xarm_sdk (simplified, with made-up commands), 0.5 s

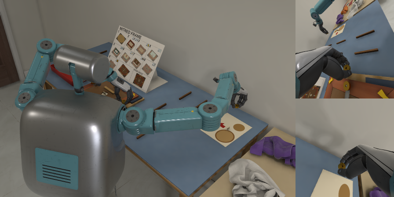R 555 -670 74, 0 -1 -100, 63 -77 1, 18, tips 15 30 124, 24 63 125, 7 62 125. L 443 -86 74, 0 0 -100, -9 100 0, 17, tips 15 -30 124, 23 -61 125, 6 -63 125. Base. Camera -723 -509 973, 79 20 -58, 25 -97 0
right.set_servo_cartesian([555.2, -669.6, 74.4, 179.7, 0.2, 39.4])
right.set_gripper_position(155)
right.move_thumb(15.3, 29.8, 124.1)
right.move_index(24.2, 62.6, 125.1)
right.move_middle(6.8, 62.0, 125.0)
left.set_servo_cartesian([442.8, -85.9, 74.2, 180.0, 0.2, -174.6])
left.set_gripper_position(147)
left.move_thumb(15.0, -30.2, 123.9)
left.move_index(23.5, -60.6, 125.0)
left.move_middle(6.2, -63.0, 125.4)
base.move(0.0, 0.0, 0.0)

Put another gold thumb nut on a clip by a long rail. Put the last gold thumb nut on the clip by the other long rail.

right.set_servo_cartesian([582.0, -568.8, 74.5, 180.0, -0.3, 82.5])
right.set_gripper_position(24)
right.move_thumb(16.3, 44.6, 120.0)
right.move_index(22.9, 55.6, 123.0)
right.move_middle(6.4, 55.1, 122.0)
left.set_servo_cartesian([441.7, -46.9, 74.1, 179.8, 0.0, -132.1])
left.set_gripper_position(15)
left.move_thumb(15.5, -44.9, 119.3)
left.move_index(22.4, -53.9, 123.0)
left.move_middle(5.9, -55.5, 122.4)
